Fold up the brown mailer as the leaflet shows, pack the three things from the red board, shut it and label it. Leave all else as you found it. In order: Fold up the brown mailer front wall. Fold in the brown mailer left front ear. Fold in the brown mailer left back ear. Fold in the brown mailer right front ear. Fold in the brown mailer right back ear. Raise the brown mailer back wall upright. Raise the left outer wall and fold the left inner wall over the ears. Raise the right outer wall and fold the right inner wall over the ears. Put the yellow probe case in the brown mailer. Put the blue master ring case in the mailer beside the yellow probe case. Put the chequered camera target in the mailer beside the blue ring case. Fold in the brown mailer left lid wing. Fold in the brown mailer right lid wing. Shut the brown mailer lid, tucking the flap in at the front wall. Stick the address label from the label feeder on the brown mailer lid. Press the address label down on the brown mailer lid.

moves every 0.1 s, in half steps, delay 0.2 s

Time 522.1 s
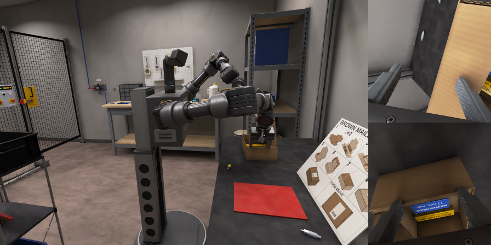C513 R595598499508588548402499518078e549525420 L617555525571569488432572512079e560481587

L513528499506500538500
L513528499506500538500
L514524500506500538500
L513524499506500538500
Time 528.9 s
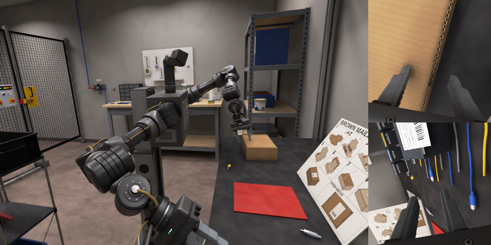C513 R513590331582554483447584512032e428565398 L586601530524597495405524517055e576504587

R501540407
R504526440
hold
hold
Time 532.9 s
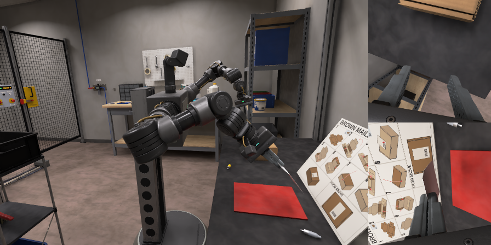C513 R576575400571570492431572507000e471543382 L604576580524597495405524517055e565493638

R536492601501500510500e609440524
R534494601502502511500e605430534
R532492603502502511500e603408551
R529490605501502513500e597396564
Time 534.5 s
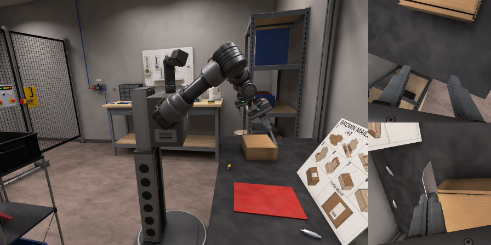C513 R602570488548588492414548514000e542489441 L604576580524597495405524517055e565493638

R521504605502498504500
R520504604e521506598
R520502597502500501500e514504595
R511500563
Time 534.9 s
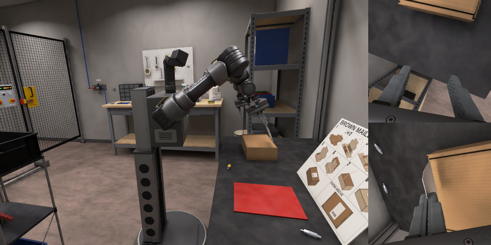C513 R607570511545589492412545514000e550489462 L604576580524597495404524517055e565493639

hold
R501500498
hold
hold
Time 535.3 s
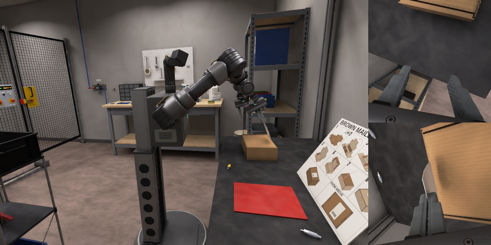C513 R609570522544589492412545515000e552490476 L604576581524597495404524517055e565493639

R499498502
R498498503 L498500503
R496496502
L498498499
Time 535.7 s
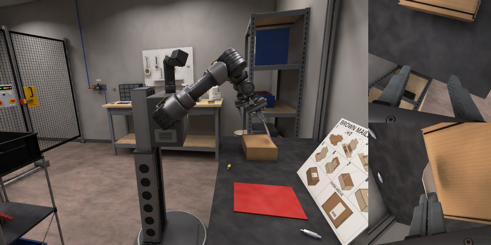C513 R609570522545589493412545515000e552490475 L604576581524597495404524517055e565493639

R498498499
hold
hold
R498518499
R497536498
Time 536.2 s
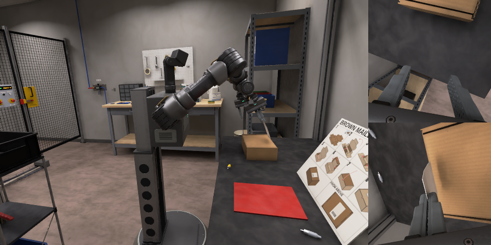C513 R609570522545589493412545515000e552489475 L604576581524597495405524517055e564493639

R493540500499500497500 L500500500
R486536503499500494500
R473530504499500494500
R466526504499500494500
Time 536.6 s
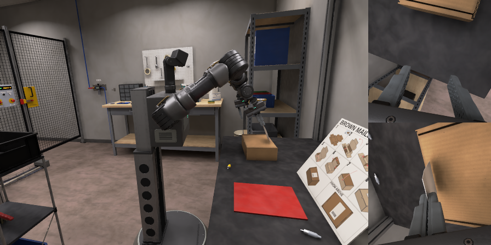C513 R608576522545589493412546515000e554492475 L604576581524597495404524517055e564493639

R466524504499500494500
R471526505499500494500
R472530506499500494500
R473534504499500494500
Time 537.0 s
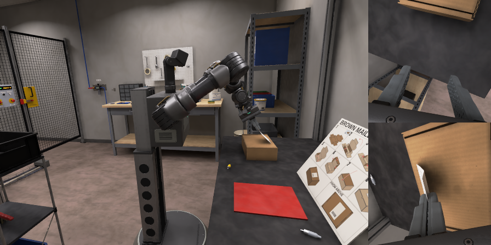C513 R602582523549587492415550514000e555494476 L604576581524597495405524517055e564493639

R476536503497500493500
R482534502498500492530e506510528
R489520502
hold
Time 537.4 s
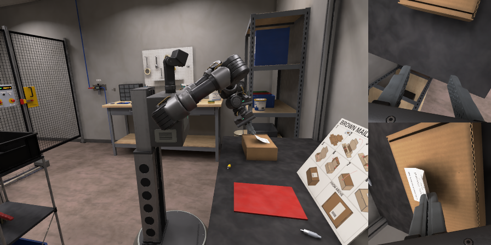C513 R597589524553584491417554514000e557497480 L604576581524597495404524517055e564493639

hold
R500500500
hold
R497498501
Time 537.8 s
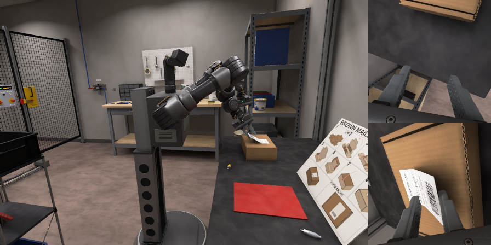C513 R595591524555583491418556514030e557497483 L604576581524597495404524517055e564493639

R482490502
R469482503e480472513
R474486502e481474511
Re492488504
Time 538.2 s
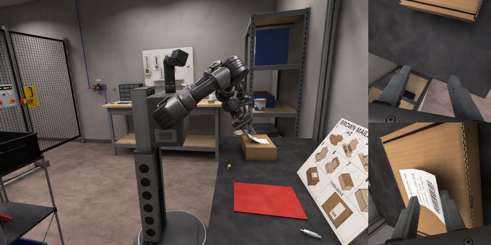C513 R594591524555583491418556513030e557497483 L604576581524597495404524517055e564493639

R500500500
hold
hold
hold
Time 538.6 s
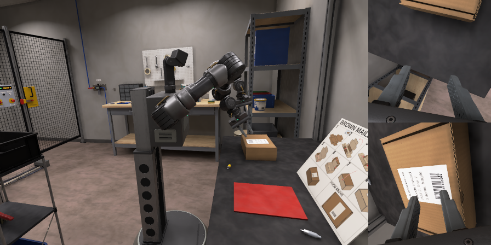C513 R591589525555583491418556513030e554493485 L604576581524597495405524517055e564493639

hold
R498500499
hold
hold
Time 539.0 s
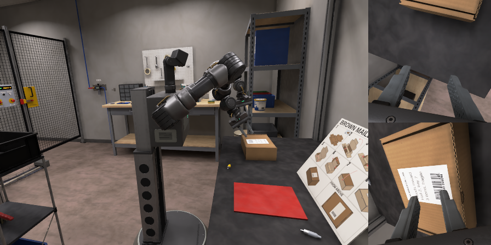C513 R591589525555583491418556513030e554493485 L604576581524597495405524517055e564493639

hold
R514504500507498512503
R526506500515498524507
R533508498518498531500
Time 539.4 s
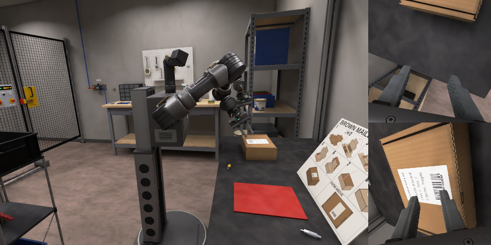C513 R591589525554583491418555513030e554493485 L604576581524597495405524517055e564493639

R534508499519496529504 L501500498502500501500
R533508500517496528500 L500500500
R532506502517496528503
R531508501517496528500
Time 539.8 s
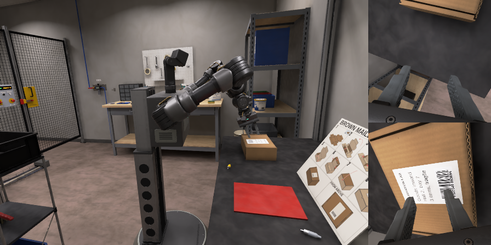C513 R598591525535593504408534518041e558499471 L604576581523597496404524517055e564493639

R531512501517496528500
R527524499516496527500
R520534499511498524500
R510528499504498515500
